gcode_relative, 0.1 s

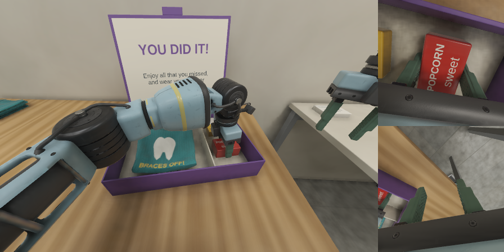R 495 -337 176, -7 4 -100, -51 -86 0, 51. L 565 -109 24, 3 -14 -99, -98 -20 0, 57. Base. Head 3 38. Camera 245 4 367, 79 4 -62, 5 -100 0

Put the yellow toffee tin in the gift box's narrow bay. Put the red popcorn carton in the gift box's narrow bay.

T2 G91 G1 X0.0 Y0.0 Z0.0 A0.0 B0.0 C0.0 S78.2
